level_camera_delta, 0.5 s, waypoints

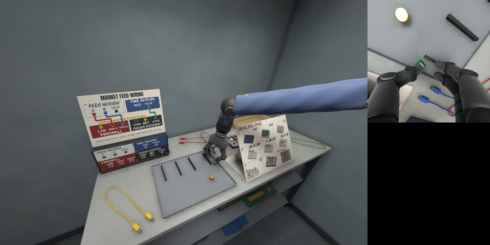R 181 548 579, -11 99 9, -75 -15 65, 27, tips 0 -26 176, 15 24 178, -15 24 178. Base. Camera 595, 0 46 89, 100 0 0

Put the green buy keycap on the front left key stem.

R505502452500500501499t500500500i500501500m500500500
